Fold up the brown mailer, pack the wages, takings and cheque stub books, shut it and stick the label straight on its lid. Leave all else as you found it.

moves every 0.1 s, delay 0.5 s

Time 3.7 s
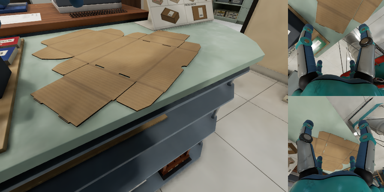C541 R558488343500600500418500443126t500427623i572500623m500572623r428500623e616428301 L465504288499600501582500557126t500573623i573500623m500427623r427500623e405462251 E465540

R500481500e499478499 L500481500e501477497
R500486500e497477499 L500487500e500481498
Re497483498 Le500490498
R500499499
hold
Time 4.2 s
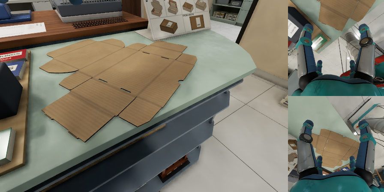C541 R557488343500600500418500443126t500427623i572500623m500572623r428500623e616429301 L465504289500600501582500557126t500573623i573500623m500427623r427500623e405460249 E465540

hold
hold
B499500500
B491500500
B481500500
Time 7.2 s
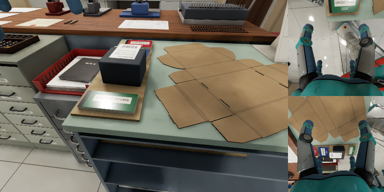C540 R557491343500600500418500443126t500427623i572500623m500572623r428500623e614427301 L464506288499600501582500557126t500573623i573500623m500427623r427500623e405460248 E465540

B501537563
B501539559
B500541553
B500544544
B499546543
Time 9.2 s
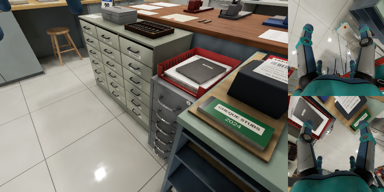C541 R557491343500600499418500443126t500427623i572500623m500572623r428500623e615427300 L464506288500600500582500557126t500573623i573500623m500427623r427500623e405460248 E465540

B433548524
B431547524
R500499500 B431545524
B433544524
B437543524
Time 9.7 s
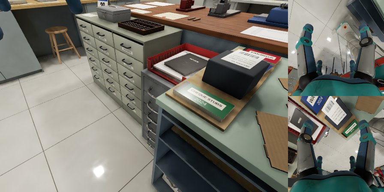C541 R557491343500600499418500443126t500427623i572500623m500572623r428500623e615427300 L464506288500600500582500557126t500573623i573500623m500427623r427500623e405460248 E465540

B443542524
B452542524
B463541524
B474541524
B485541523
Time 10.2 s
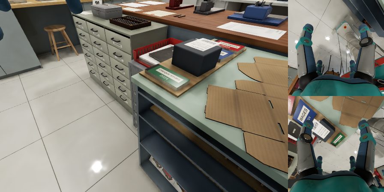C540 R557490343500600500418500443126t500427623i572500623m500572623r428500623e615427301 L464506288499600501582500557126t500573623i573500623m500427623r427500623e405460248 E465540

R500499501 B492541521
B495541510
L501499500 B497541496
R503498497 B497542482
R502498498500501500500 B496542467
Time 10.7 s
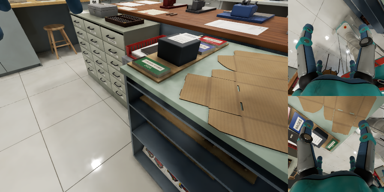C540 R557490343500600500418500443126t500427623i572500623m500572623r428500623e614427301 L464506288499600501582500557126t500573623i573500623m500427623r427500623e404460249 E465540

L502499499 B495541463
B495538468
B496537462
R500499500 L499499501 B496537447
B495535437
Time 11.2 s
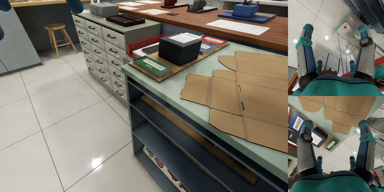C540 R557490343500600500418500443126t500427623i572500623m500572623r428500623e613427303 L465506288500600501582500557126t500573623i573500623m500427623r427500623e404460247 E465540

B494532441
B494529444
L499500501 B495528436
B496526427
R502499499 B496523426
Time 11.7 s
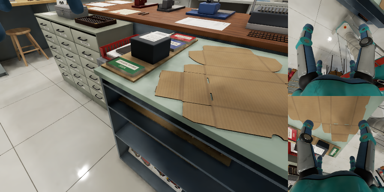C541 R557490343500600499418500443126t500427623i572500623m500572623r428500623e615427301 L465506289499600501582500557126t500573623i573500623m500427623r427500623e405460249 E465540

L500499500 B496520423
B497518419
B497515419
B498513417
R501499500 B499510418
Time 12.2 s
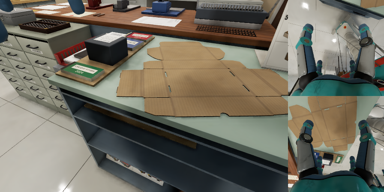C541 R557491343500600499418500443126t500427623i572500623m500572623r428500623e615427301 L465506289499600501582500557126t500573623i573500623m500427623r427500623e405460249 E465540

L500499501 B499507417
B500505417
B501502421
B502500423
B502498421
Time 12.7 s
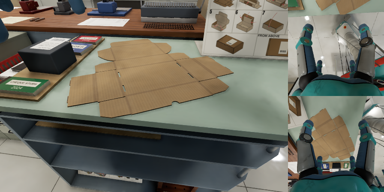C541 R558491343500600500418500443126t500427623i572500623m500572623r428500623e615427301 L465506289499600501582500557126t500573623i573500623m500427623r427500623e405460249 E465540

B502496424
B502494430
B502492435
B502490439
R500499500 B501488445
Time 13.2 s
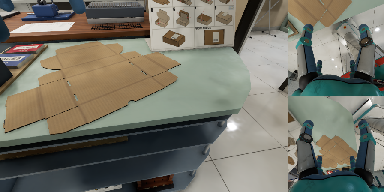C541 R558491343500600500418500443126t500427623i572500623m500572623r428500623e613427304 L465506289499600501582500557126t500573623i573500623m500427623r427500623e405460246 E465540

B501486454
B500484459
B499483465
R499499500 B498481470
B498480474
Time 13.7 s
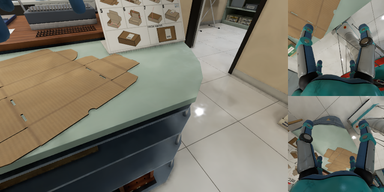C541 R558491343500600500418500443126t500427623i572500623m500572623r428500623e614427303 L465506289499600501582500557126t500573623i573500623m500427623r427500623e405460247 E465540

B498479479
B498478484
B498478489
R501498499
hold
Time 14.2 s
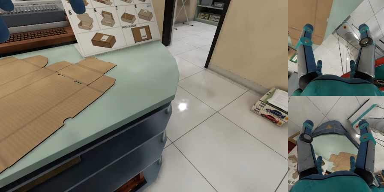C541 R557491343500600499418500443126t500427623i572500623m500572623r428500623e615427301 L465506289499600501582500557126t500573623i573500623m500427623r427500623e406460249 E465540

L500499499
hold
hold
hold
B502500500
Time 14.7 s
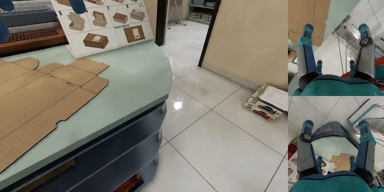C541 R557490343500600499418500443126t500427623i572500623m500572623r428500623e615427301 L465506289499600501582500557126t500573623i573500623m500427623r427500623e406460249 E465540

B511500500
B523500501
B529500506
B524501513
hold
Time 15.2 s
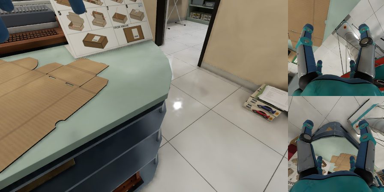C541 R557490343500600500418500443126t500427623i572500623m500572623r428500623e615427301 L465506289499600501582500557126t500573623i573500623m500427623r427500623e405460249 E465540

hold
hold
hold
hold
hold
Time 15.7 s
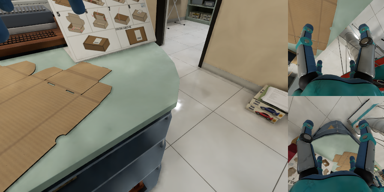C541 R557491343500600499418500443126t500427623i572500623m500572623r428500623e616427300 L465506289500600500582500557126t500573623i573500623m500427623r427500623e406459248 E465540

hold
hold
hold
hold
B500500500 E503500
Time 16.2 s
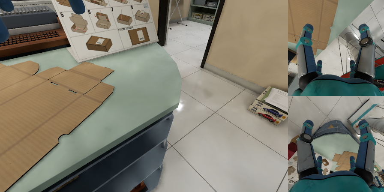C541 R557491343500600499418500443126t500427623i572500623m500572623r428500623e615427301 L465506289500600501582500557126t500573623i573500623m500427623r427500623e405460248 E465540

E521497
E552493
E584488
E606485
E610485
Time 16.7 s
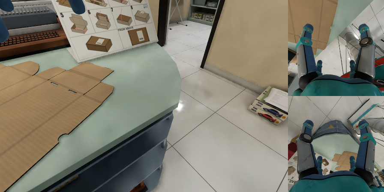C541 R558490343500600500417500444126t500427623i572500623m500572623r428500623e615427301 L465506289499600501582500557126t500573623i573500623m500427623r427500623e405460249 E465540

E592488
E560492
hold
hold
hold
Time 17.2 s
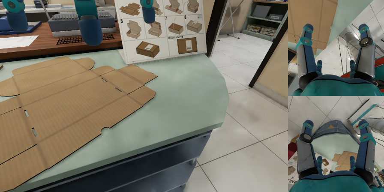C537 R600492309500600500402500483126t500427623i572500623m500572623r428500623e635428247 L493507298500600501598500518126t500573623i573500623m500427623r427500623e422461286 E489537

hold
hold
hold
Lt500496500i498500499m500502499r495500497
Lt500493502i492500502m500508502r484500491
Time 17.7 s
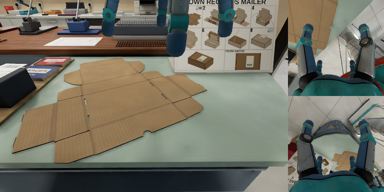C536 R615492287500600500400500503126t500427623i572500623m500572623r428500623e636429218 L508508298500600501600500498126t500573623i573500623m500427623r427500623e436462300 E501535

Lt500472506i485500504m500520505r482500490
Lt500468505i484500503m500520504r483500488
Lt500468502i487500502m500520503r489500491
Lt500474498i491500500m500520501r493500494
Lt500481497i492500500m500520500
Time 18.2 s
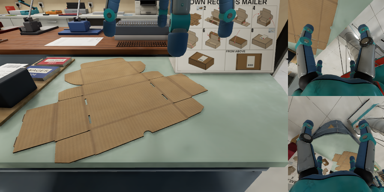C536 R615492287500600500400500503126t500427623i572500623m500572623r428500623e636429218 L508508298500600501600500497125t500569624i570500623m500430623r422500620e436462300 E501535

Lt500487496i493500499m500520498
Lt500492496i493500499m500519497
Li494500498m500519495
Li494500498m500518494
Li495500498m500518493
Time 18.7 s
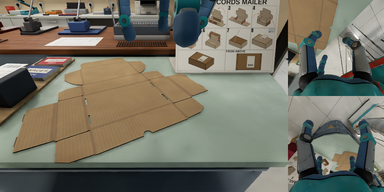C536 R615492287500600500400500503126t500427623i572500623m500572623r428500623e636429218 L508508298500600501600500497051t500525627i551500626m500460628r403500608e436462300 E501535

Lm500517491
Lm500516490
L500498499m500515489
Lm500514488
L500498499m500513487
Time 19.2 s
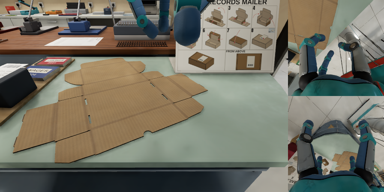C536 R615492287500600500400500503126t500427623i572500623m500572623r428500623e636429218 L508508298500600501600500497015t500517623i541500624m500488621r403500607e436462300 E501535

Lm500509488
Lm500506491
Lm500503492
Rt500503499i496500500m500496500r487500493 Lm500502493
Rt500518505i487500504m500480505r482500490 Lt500499500m500501494
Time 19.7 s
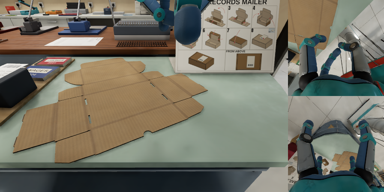C536 R615492287500600500400500503126t500427623i572500623m500572623r428500623e636429218 L508508297500600501600500497000t500516623i540500623m500511605r403500607e436461300 E501535

Rt500532507i486500504m500480505r483500490 Lt500498499m500500494
Rt500532504i486500502m500480503r486500489 Lt500498498m500500495
Rt500531500i491500501m500480501r491500492 Lt500498498
Rt500521498i493500500m500480500 Lt500498498
Rt500516496i493500499m500480498 Lt500498498
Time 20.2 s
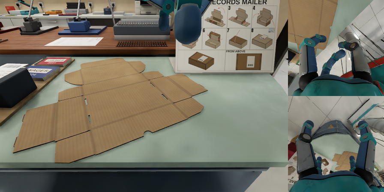C536 R615492287500600500400500503120t500433624i568500624m500566625r418500619e636429218 L508508297500600501600500497000t500517623i540500623m500517592r403500607e436461300 E501535

Rt500510496i494500499m500481497
Rt500507496i494500499m500481495
Ri494500498m500482494
Ri494500498m500482493
Ri494500498m500483491
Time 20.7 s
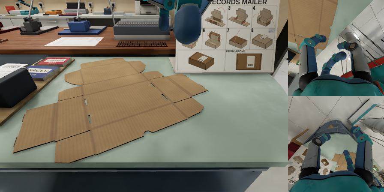C536 R615492287500600500400500503045t500477627i552500627m500535628r404500608e636429218 L508508297500600501600500497000t500513620i540500623m500517587r403500607e436461300 E501535

Rm500484490
Rm500485489
Rm500486488
R500498499m500487487
Rm500489487
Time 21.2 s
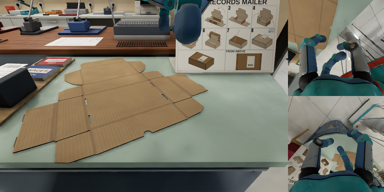C536 R615492287500600500400500503011t500483623i542500624m500508619r404500608e636429218 L508508297500600501600500497000t500512619i540500623m500517587r403500607e436461300 E501535

R500498499m500493489
Rm500496491
Rm500498493
Rm500499493
Rt500502499m500500494e507511501
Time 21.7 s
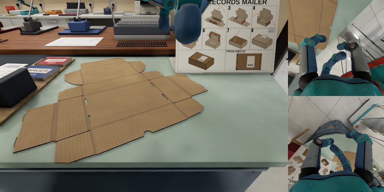C536 R615492286500600500400500503000t500484623i540500623m500487601r404500608e636429218 L508508297500600501600500497000t500512619i540500623m500517587r403500607e436461300 E501535

R500498499m500500496e513521502
Rt500502498e515525503
R501499499t500502498e512522503
Rt500502498e509518503
Re506513502
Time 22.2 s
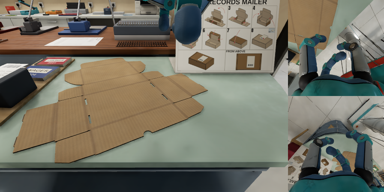C536 R615492286500600500400500503000t500484623i540500623m500483589r404500608e637431218 L508508297500600501600500497000t500512619i540500623m500517587r403500607e436461300 E501535

R499499500501499500500t500501499e504509502 L499499499500499500500
R490503506505491498500e508521509 L493501501501493496500
R480507515510482496500e511535520 L486503503502486492500
R475509520513478495500e509539525 L483504505503483490500
R475509520513477495500e505533524 L483504505503482490500
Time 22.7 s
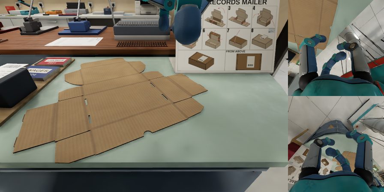C536 R615492286500600500400500503000t500487620i540500623m500483587r404500608e643441220 L508508297500600501600500498000t500512619i540500623m500517587r403500607e436461300 E501535

R474510520513477495500 L483504504502482490500
R472511521513477495500 L482505504502483490500
R471512523513477495500 L481506505502483490500
R469512526513477496500 L480506506503482490500
R467513527513477496500 L479506506503482490500
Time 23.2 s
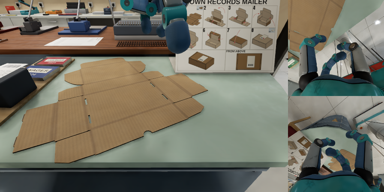C536 R603497296504598520406510468000t500488620i540500623m500483587r404500608e647458230 L500510300515599507596484525000t500512619i540500623m500517587r403500607e423465300 E501535

R466514528514477495500 L478507506503483490500
R464515531514477495500 L477508506502483490500
R462516533513478496500 L476508507502482490500
R460517535512479496500 L474509508503482490500
R460517536512480496500 L473509509503483490500
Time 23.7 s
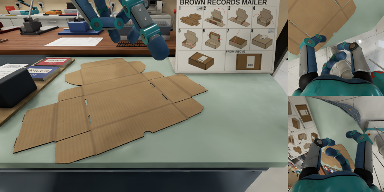C536 R585505311498590544430530436000t500488620i540500623m500483587r404500608e644473245 L490514304530593520577464553000t500512619i540500623m500517587r403500607e404471296 E501535

R459518536511481497500 L471511510502483490500
R460518536510483497500 L468512511502482490500
R460519536509485497500 L465514513503483490500
R461519536508486497500 L464515514503484491500
R461520537508488498500 L464517516502486492500
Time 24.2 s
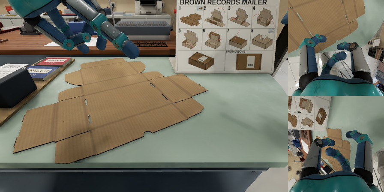C536 R563514331483578560463552423000t500488620i540500623m500483587r404500608e634489261 L476519309538585536547449572000t500512619i540500623m500517587r403500607e385479285 E501535

R461521538507490499500 L464519517502488493500e478502469
R462523538505491499500 L465520518502490494500
R463524538504492499500e461506521 L466522519501492495500
R465527537503495499500e459505519 L469525519501494497500
R468530536503497500500 L473528519501496498500
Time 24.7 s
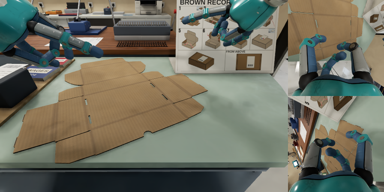C536 R542525349471570565487564425000t500488620i540500623m500483587r404500608e617500274 L458527316539577550517441579000t500512619i540500623m500517587r403500607e368485267 E501535

R474539531502498500500 L480534517
R481544525 L487536513500499499500
R491530514 L494524506500499500500
hold
R502499500
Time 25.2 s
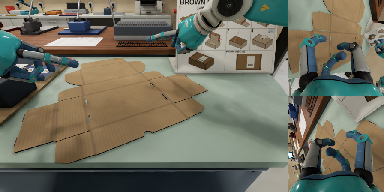C536 R521539370463566566499570429000t500488620i540500623m500483587r404500608e594504285 L440541327538573557501438579000t500512619i540500623m500517587r403500607e362487256 E501535

hold
hold
R499511498 L499511501e502505501
R497522497 L499522501e504511501
R497520498500501500500 L499520501
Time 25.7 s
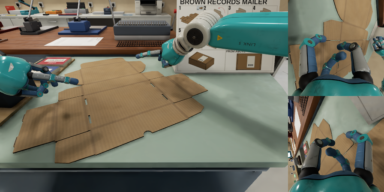C536 R515552377463565566500571430000t500488620i540500623m500483587r404500608e583507287 L436552331538573557501438579000t500512619i540500623m500517587r403500607e363493255 E501535

R499513499 L499513500
R501510499 L500510499
R501509499 L500509499500501500500
R500507499 L501508498
R499506499 Li504500502
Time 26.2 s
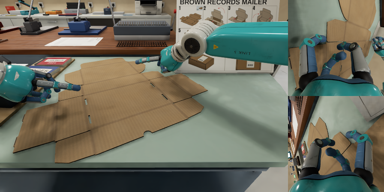C536 R514559376463566566500571429000t500488620i540500623m500483587r404500608e580510285 L436559331538573557501439579000t500512619i540500623m500517587r403500607e364496256 E501535

Ri502500501 L502507498
Ri504500502 Li504500503
R498505498i505500502 Li503500503
R495504494i506500502 L506505498
R493503489i506500502 L510503498i504500503
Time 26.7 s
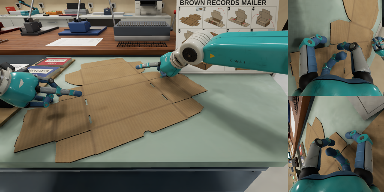C535 R515562377464565567500572430000t500488620i538500622m500483587r404500608e578511285 L436561332537573558502437578000t500512619i538500622m500517587r403500607e365498256 E501535

R495504486497500501500 L511503496i505500503
R499504483496500502500i501500501 L509504495i506500502
R502504477494500502500i498500500 L507505493
R504504472493500501500i496500499 L506506490i501500500
R507503467492501501500i496500497 L503507486i495500499
R509502464493501501500i499500497e526506489 L501507482i492500498
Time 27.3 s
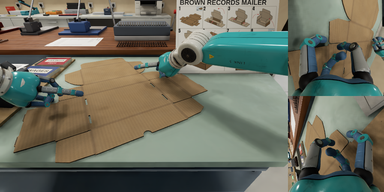C535 R513561374464565567500572431000t500488620i543500624m500483587r404500608e580513284 L438560332537573558502437578000t500512619i540500623m500517587r403500607e366499256 E501535

R510502464493500501500i501500498e526504488 L501506478i490500498
R511501465494500500500i503500501 L503504476498499498500i490500499
R514501465494500500500i504500503 L509503480i494500501
R517501467494500501500i501500503 L516502487i500500503
R519502468495500501500i500500503 L522501491i505500503e508512505
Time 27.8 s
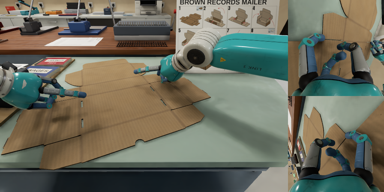C536 R515561360463570561499565424000t500488620i538500622m500483587r404500608e591516279 L439560328537573558503437577000t500512619i542500623m500517587r403500607e365500254 E501535

R520503468496500500500i500500503 L524502491i508500503
R520503467496500500500i502500503 L525504491i509500502
R520503468i504500502 L525505492
R519503469497500501500i508500500 L524507492i496500501
R518503470i511500498e523498480 L522508492i486500500
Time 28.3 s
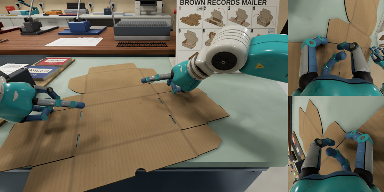C535 R524561341463575554499558419000t500488620i539500623m500483587r404500608e604518272 L444561319536573558501437578000t500512619i538500623m500517587r403500607e366505251 E501535

R518503470i509500497 L520508493
R517503472i509500497 L518507495i486500500
R517503476i509500498 L515506496
R517502483i507500500 L512505497e505504504
R516500491499500500500i503500503 L506502500i492500500e502499504
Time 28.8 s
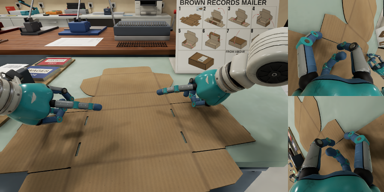C535 R534561325463577552499556417000t500488620i537500624m500483587r404500608e617518261 L455560316535572559502436577000t500512619i551500623m500517587r403500607e372512254 E501535

R515497498i495500503 L500497503i493500500
R513488503i492500503 L496489505
R510480505i492500503 L495482505
R505485503i498500501 L496487502
R502494501i503500499
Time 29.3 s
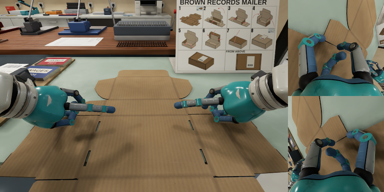C536 R542561315463577552499555417000t500488620i542500620m500483587r404500608e626515252 L461560315536573558502437578000t500512619i540500623m500517587r403500607e375515257 E501535

L500498500
hold
R500498499i502500500
R500493500e495508492 L501493500e506513487
R500485500e488514483 L501484500e513522474
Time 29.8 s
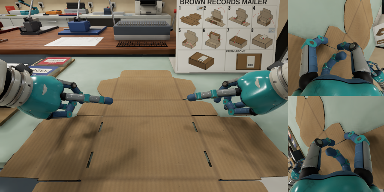C536 R547556317463578551499555416000t500488620i536500624m500483587r404500608e630510252 L459556317538573557500438579000t500512619i534500623m500517587r403500607e373511258 E501535

R501479499e485512480 L499478499e517519470
R501478499e485506483 L499477499e519513474
R501481499e485503485 L500480500e519508477
R500487499e486505487 L500487500e518509481
R500494499e489508491 Le515511485
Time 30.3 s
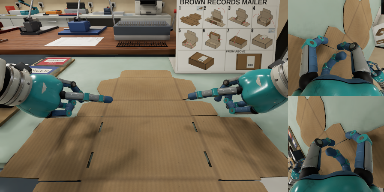C536 R547555317463578551499554416000t500488620i539500623m500483587r404500608e627515248 L460555317538573557500438579000t500512619i534500623m500517587r403500607e376518252 E501535

Re494507496
hold
hold
hold
B498500500
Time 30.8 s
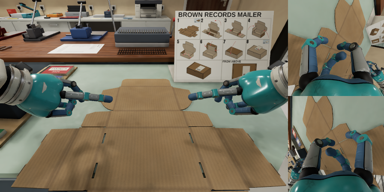C536 R547556317463578551499554416000t500488620i539500623m500483587r404500608e620528241 L459556317538573557501439579000t500512619i534500623m500517587r403500607e386533241 E501535

B488500500
B473500500
L500497495501501500500 B463500500
L500497496 B462500501
B470500501
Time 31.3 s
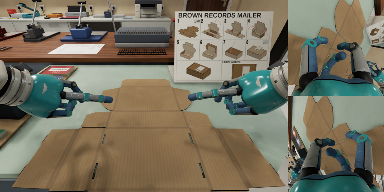C536 R547556317463578551499554416000t500488620i539500623m500483587r404500608e620529240 L459556317537573557500439579000t500512619i534500623m500517587r403500607e386534241 E501535

B485500501
hold
hold
hold
hold
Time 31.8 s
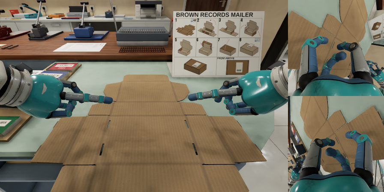C535 R547556317463577551499555416000t500488620i539500623m500483587r404500608e620529240 L460556317538573557501438578000t500512619i534500623m500517587r403500607e386534241 E501535

hold
hold
R511501518505499499500 L515497487495500500500 B500500500
R522503536509499499500 L530495475490500499500
R526504543510499499500 L537494472489501499500
